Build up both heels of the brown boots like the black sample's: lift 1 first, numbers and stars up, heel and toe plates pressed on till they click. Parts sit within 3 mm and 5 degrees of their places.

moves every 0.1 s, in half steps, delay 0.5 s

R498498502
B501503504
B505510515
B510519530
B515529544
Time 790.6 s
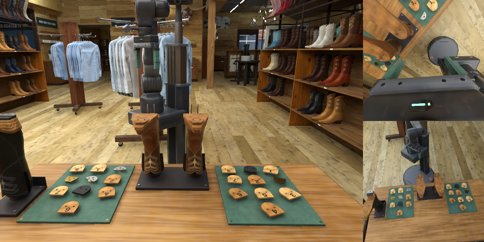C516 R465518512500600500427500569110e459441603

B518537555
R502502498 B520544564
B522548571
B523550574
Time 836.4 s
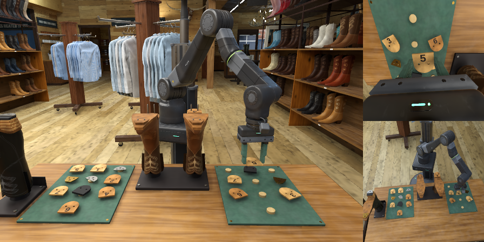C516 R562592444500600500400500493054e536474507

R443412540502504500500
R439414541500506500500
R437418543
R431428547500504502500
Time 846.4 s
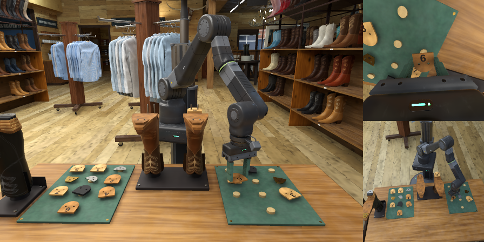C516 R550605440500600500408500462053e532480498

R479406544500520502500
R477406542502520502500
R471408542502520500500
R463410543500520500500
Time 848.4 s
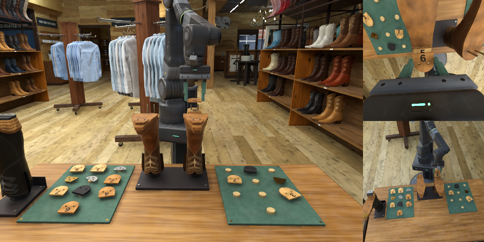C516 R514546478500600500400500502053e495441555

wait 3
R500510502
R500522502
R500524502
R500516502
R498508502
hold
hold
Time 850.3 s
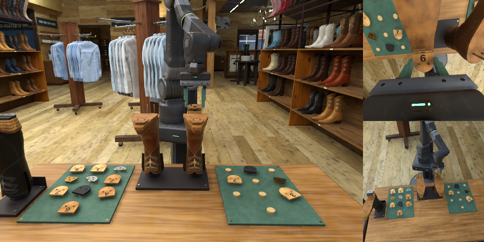C516 R514553478500600500400500502053e496441552

hold
R500494502
R500472502
R504450500
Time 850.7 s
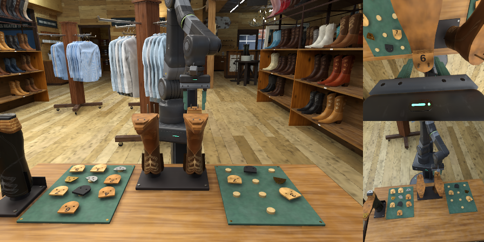C516 R514555478500600500400500502064e497442550

R528444496
R555454490500502500500
R581482482500504500500
R595514479500506498500
R589552478500506498500
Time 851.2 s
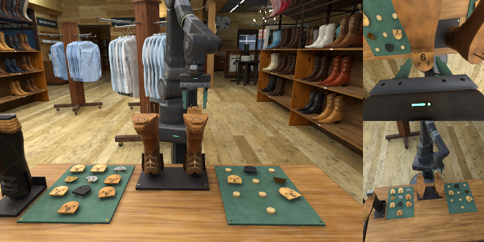C516 R514553478500600500400500502064e496441552

R569578477500508500500
R549596478498508500500
R537604481498508498500
R527608484498508498500
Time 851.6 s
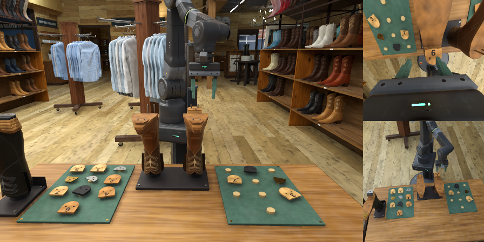C516 R525544475500600500400500504064e498441553

R523610482498506498500
R521610482500506498500
R519610485
R517610485498504500500
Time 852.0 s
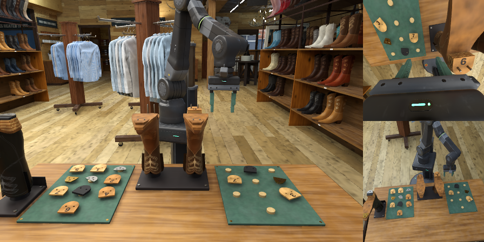C516 R540558470499600500400499509064e510446540

R519608485
R517602485
R515590487
R511570491
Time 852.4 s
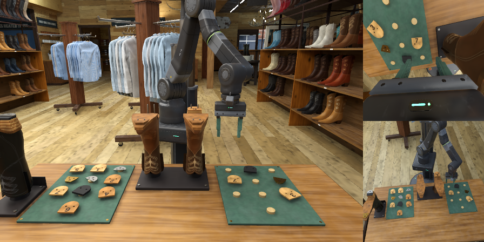C516 R546582467500600499401500514064e522455525

R508548493
R504524496
hold
hold
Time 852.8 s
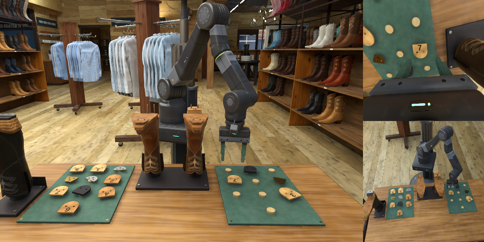C516 R551605463499600499401500516064e534469511

hold
hold
hold
R500512502502500500500
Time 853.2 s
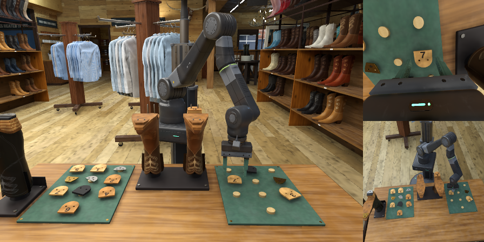C516 R553617461499600499401500516064e539477505

R500524502
R498528500
R498520500
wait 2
R500498502500500498478
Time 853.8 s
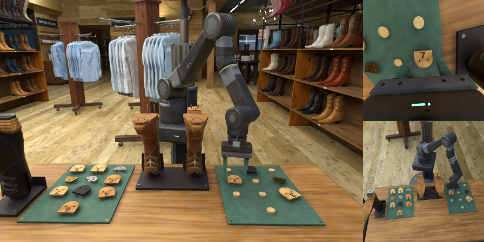C516 R553618461500600499401500516064e539478505

hold
hold
hold
hold
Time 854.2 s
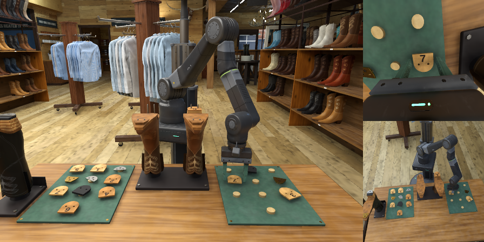C516 R553622461500600500401500516064e541482503

hold
R498494502
R498476502
R498452502
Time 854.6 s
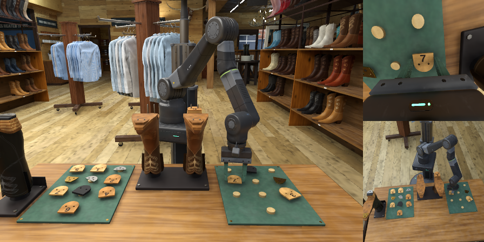C516 R553622461500600500401500516053e541481503

R492422507
R487402509
R483394513500498500500
R481394515502496502500
R477394518502496502500
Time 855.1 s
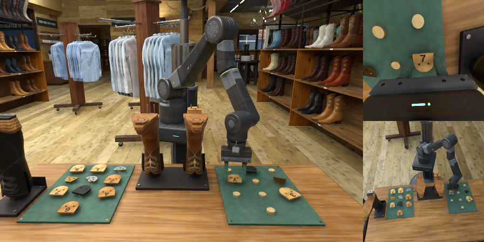C516 R553620461500600500401501516052e540480503

R475394518500494500500
R473394518500494500500
R473396520500494500500
R471396520500492500500
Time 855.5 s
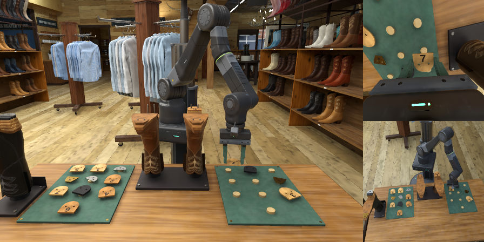C516 R551601463501600499401501515052e532467513

R469396520502492502500
R463400521502494502500
R455406521500494500500
R436422525500494500500
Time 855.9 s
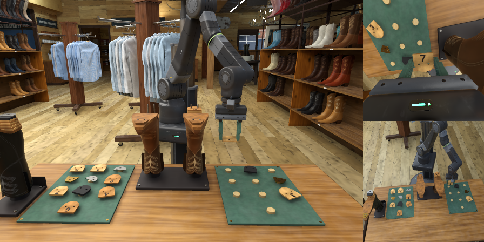C516 R546579466500600500401501511052e520454526

R420444526
R414476524500498500500
R417500520
R435508515
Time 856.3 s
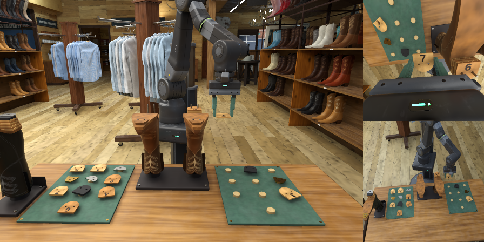C516 R539557470500600500400500506052e509446540

R457508509
R478504506500500502500
R492502503
hold
